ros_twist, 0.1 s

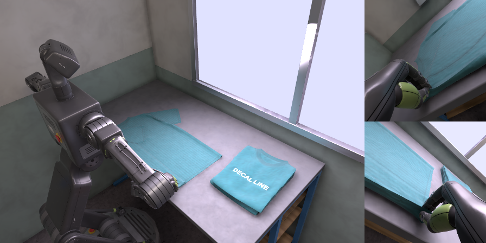R 242 -306 27, 31 0 -95, 95 0 31, 0, tips 15 45 121, 16 60 125, 4 57 125, -12 52 122, -28 53 109. L 240 315 23, 29 1 -96, -96 0 -29, 0, tips 14 -51 120, 20 -57 126, 4 -55 125, -12 -50 122, -27 -51 109. Base. Camera -240 -1030 1061, 51 62 -60, 73 -68 -7

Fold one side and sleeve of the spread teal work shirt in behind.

right_twist: {linear: {x: -0.016, y: 0.000, z: -0.002}, angular: {x: 0.00, y: 0.00, z: 0.00}}
right_gripper: {position: 0.000}
right_thumb: {thumb_x: 0.000, thumb_y: 0.000, thumb_z: 0.000}
right_index: {index_x: 0.000, index_y: 0.000, index_z: 0.000}
right_middle: {middle_x: 0.000, middle_y: 0.000, middle_z: 0.000}
right_ring: {ring_x: 0.000, ring_y: 0.000, ring_z: 0.000}
right_little: {little_x: 0.000, little_y: 0.000, little_z: 0.000}
left_twist: {linear: {x: -0.013, y: -0.002, z: -0.001}, angular: {x: 0.00, y: 0.00, z: 0.00}}
left_gripper: {position: 0.000}
left_thumb: {thumb_x: 0.000, thumb_y: 0.000, thumb_z: 0.000}
left_index: {index_x: 0.000, index_y: 0.000, index_z: 0.000}
left_middle: {middle_x: 0.000, middle_y: 0.000, middle_z: 0.000}
left_ring: {ring_x: 0.000, ring_y: 0.000, ring_z: 0.000}
left_little: {little_x: 0.000, little_y: 0.000, little_z: 0.000}
cmd_vel: {linear: {x: 0.000, y: 0.000}, angular: {z: 0.00}}
